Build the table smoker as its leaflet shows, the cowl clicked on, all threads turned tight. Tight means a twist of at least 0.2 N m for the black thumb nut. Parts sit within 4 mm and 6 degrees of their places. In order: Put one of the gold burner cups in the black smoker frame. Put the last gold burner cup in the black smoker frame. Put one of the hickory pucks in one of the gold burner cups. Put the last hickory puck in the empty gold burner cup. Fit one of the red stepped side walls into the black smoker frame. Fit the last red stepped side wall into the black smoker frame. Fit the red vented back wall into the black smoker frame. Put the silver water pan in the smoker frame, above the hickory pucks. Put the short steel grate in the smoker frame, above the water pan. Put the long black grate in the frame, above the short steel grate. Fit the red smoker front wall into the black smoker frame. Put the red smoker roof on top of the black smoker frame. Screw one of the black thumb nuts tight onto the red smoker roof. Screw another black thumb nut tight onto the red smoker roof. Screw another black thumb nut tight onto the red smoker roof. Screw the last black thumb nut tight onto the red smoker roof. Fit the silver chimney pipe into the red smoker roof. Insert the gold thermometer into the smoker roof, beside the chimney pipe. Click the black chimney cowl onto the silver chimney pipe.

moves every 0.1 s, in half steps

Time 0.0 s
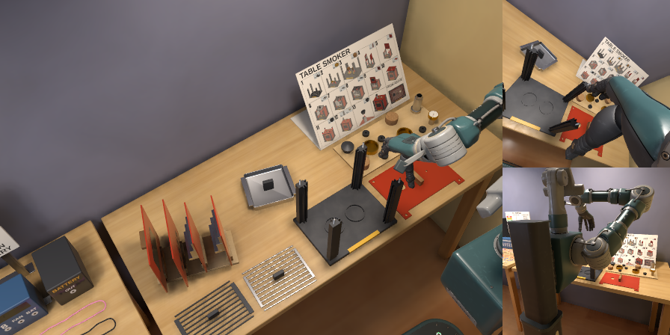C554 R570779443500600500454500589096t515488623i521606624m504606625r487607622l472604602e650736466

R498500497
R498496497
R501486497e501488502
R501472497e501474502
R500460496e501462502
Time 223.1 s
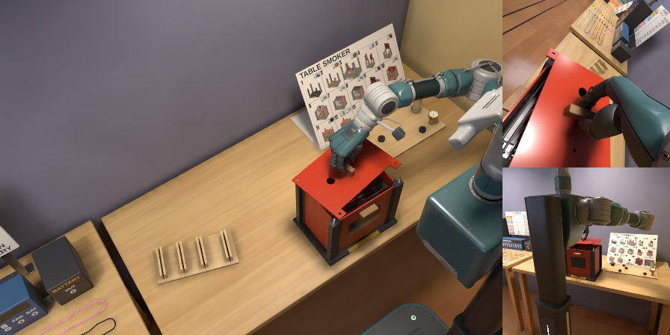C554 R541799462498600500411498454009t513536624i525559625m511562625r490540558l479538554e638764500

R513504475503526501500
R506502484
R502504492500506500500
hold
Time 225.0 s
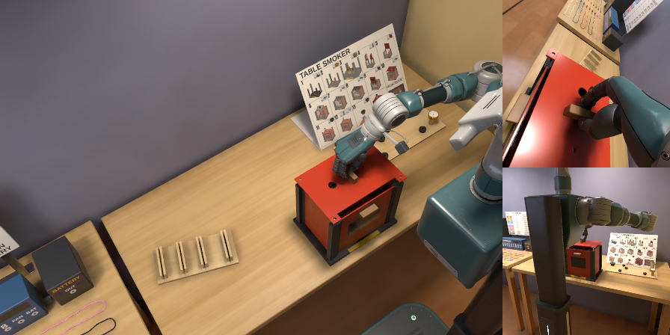C554 R543802459498600501406498467009t513536624i525559625m511562625r490540558l479538554e640765500

R500506496
R498508497
R498508497
R501508497
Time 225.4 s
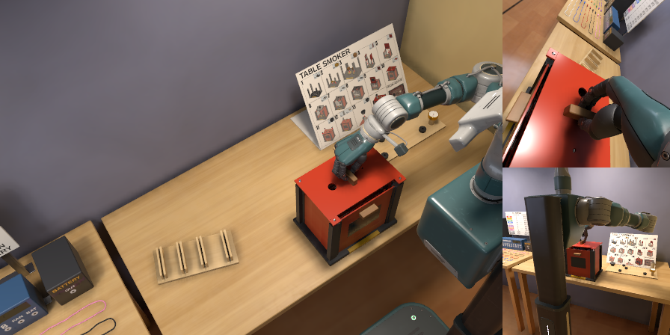C554 R542804458498600501406498467009t513536624i525559625m511562625r490540558l479538554e640767500

R501508497
R500508496
R498508497
R498508497
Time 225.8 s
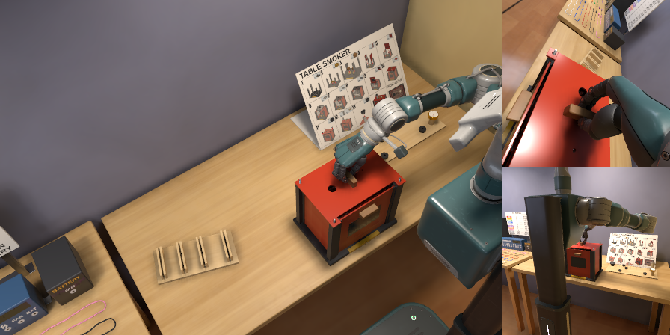C554 R543807458498600501406498467009t513536624i525559625m511562625r490540558l479538554e640768499

R501506497
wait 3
R498500497t506530486i497486495m496485493
R498498497t502511497i499495499m499494498
Rt500499500i500501500m500501500
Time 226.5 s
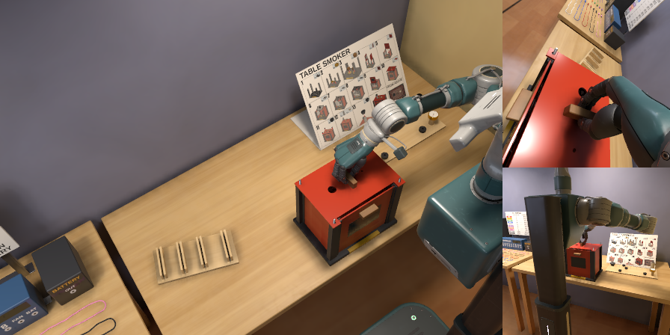C554 R543808459497600501406498467010t513536624i526559625m511562625r490540558l479538554e640768499

R500496496t500499500i499501500m500501500
Rt500499500i500502500m500502500
R501496497t500499499i500502499m500502499
Rt501494499i500506499m500505499r500500501l500500501
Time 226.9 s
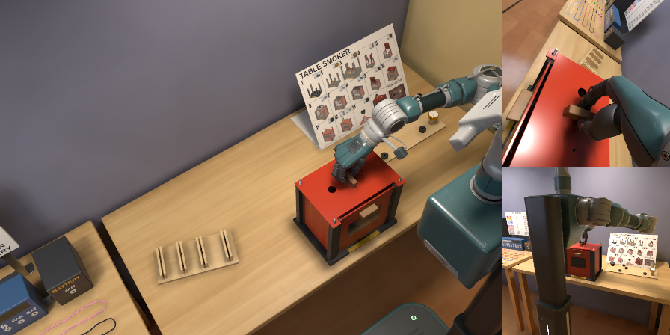C554 R543807458498600501406498467015t512533624i525561625m511564625r490540558l479538554e640768499

R499494498t502488500i499511500m498509500r500500503l500500502
R498478497i499510501m497508501r500500503l500501504
R502458499m496504501r500499503
R512444511m497501500r500500502l500501503
